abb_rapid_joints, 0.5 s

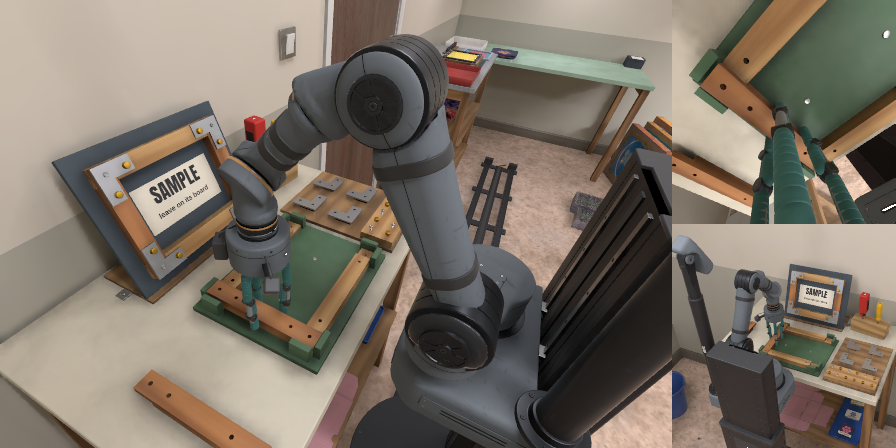R joints -76 77 20 118 -13 49 -14, 408 149 28, 0 0 -100, 1 -100 0, 52. Torso joints 700. Base. Camera 124 487 582, 32 -72 -62, -89 -46 7
MoveAbsJ [-76.1,76.8,20.0,118.3,-12.6,48.8,-13.9], vmax, fine, tool0;
g_MoveTo 51.6;
Set_torso [700.1];
Set_base [0.0,0.0,0.0];

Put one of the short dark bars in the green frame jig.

MoveAbsJ [-73.9,74.3,23.2,115.8,-13.4,52.2,-14.9], vmax, fine, tool0;
g_MoveTo 46.1;
